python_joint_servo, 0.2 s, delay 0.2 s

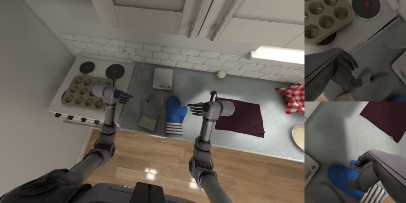R joints 10 4 113 20 -108 97, 479 -214 135, 15 78 -60, 19 -62 -76, 33, tips 15 23 124, 23 71 125, 5 71 125, -13 71 122, -33 72 109. L joints 9 5 113 21 -107 97, 478 216 135, 15 -79 -60, -20 -62 76, 34, tips 15 -23 124, 23 -71 125, 5 -71 125, -13 -71 121, -33 -72 109. Torso joints 702. Base. Camera 215 9 797, 36 6 -93, 16 -99 0
right.servo_j([0.175, 0.077, 1.972, 0.349, -1.884, 1.692])
right.gripper.move(0.033)
right.move_thumb(0.015, 0.023, 0.124)
right.move_index(0.023, 0.071, 0.125)
right.move_middle(0.005, 0.071, 0.125)
right.move_ring(-0.013, 0.071, 0.122)
right.move_little(-0.033, 0.072, 0.109)
left.servo_j([0.165, 0.086, 1.978, 0.361, -1.870, 1.689])
left.gripper.move(0.034)
left.move_thumb(0.015, -0.023, 0.124)
left.move_index(0.023, -0.071, 0.125)
left.move_middle(0.005, -0.071, 0.125)
left.move_ring(-0.013, -0.071, 0.121)
left.move_little(-0.033, -0.072, 0.109)
torso.move(0.702)
base.move(0.000, 0.000, 0.000)

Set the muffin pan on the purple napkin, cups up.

right.servo_j([0.175, 0.076, 1.971, 0.348, -1.883, 1.691])
right.move_thumb(0.015, 0.023, 0.125)
right.move_index(0.022, 0.071, 0.125)
right.move_ring(-0.012, 0.071, 0.122)
left.servo_j([0.165, 0.087, 1.978, 0.362, -1.870, 1.689])
left.move_thumb(0.015, -0.022, 0.124)
left.move_middle(0.005, -0.072, 0.125)
left.move_ring(-0.013, -0.071, 0.122)
base.move(0.002, 0.132, 0.003)
